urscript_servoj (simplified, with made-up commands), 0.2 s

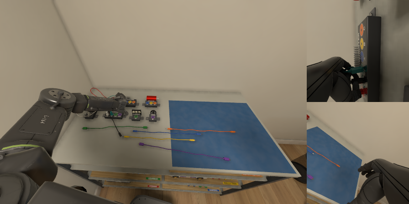R joints 117 113 -92 133 85 -78 20, 341 -421 310, 1 0 -100, 100 1 1, 81, tips 13 -10 103, 18 89 104, 3 90 105, -11 90 102, -24 88 86. L joints 77 42 -121 71 11 -52 65, 637 403 31, 19 71 -68, -98 16 -10, 0, tips 10 -36 87, 14 -54 93, 6 -38 53, -8 -36 47, -18 -35 43. Torso joints 800. Base. Head 13 46. Camera 127 15 622, 68 16 -72, 23 -97 0
right: servoj([2.0352, 1.9716, -1.6073, 2.3212, 1.4850, -1.3670, 0.3501])
right: rq_move(0)
right: set_thumb([0.013, -0.010, 0.103])
right: set_index([0.018, 0.089, 0.104])
right: set_middle([0.003, 0.090, 0.105])
right: set_ring([-0.011, 0.090, 0.102])
right: set_little([-0.024, 0.088, 0.086])
left: servoj([1.3373, 0.7268, -2.1104, 1.2428, 0.1879, -0.9137, 1.1416])
left: rq_move(255)
left: set_thumb([0.010, -0.036, 0.087])
left: set_index([0.014, -0.054, 0.093])
left: set_middle([0.006, -0.038, 0.053])
left: set_ring([-0.008, -0.036, 0.047])
left: set_little([-0.018, -0.035, 0.043])
set_torso([0.800])
set_base([0.000, 0.000, 0.0000])
set_head([0.2354, 0.7987])

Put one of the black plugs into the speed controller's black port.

right: servoj([2.0346, 1.9632, -1.6073, 2.3196, 1.4835, -1.3686, 0.3564])
left: servoj([1.3228, 0.7158, -2.1152, 1.2162, 0.1897, -0.8970, 1.1411])
left: set_thumb([0.019, -0.059, 0.068])
left: set_index([0.023, -0.019, 0.063])
left: set_ring([-0.009, -0.036, 0.047])
left: set_little([-0.018, -0.034, 0.044])
